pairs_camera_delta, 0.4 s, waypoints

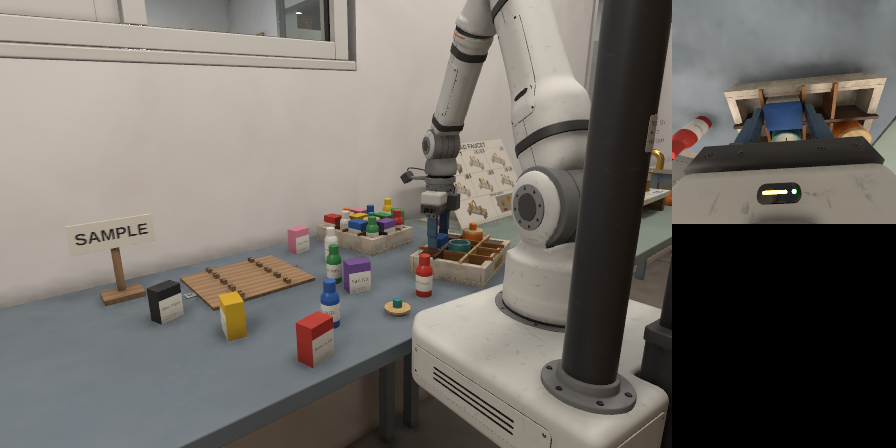R 244 37 1019, 3 97 25, 57 -22 79, 59. Base. Camera 368, -3 -97 -25

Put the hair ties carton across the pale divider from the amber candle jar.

position x=-3 y=-21 z=-5 grip=+5 | base forward=+0 left=+0 turn_left=+0.0
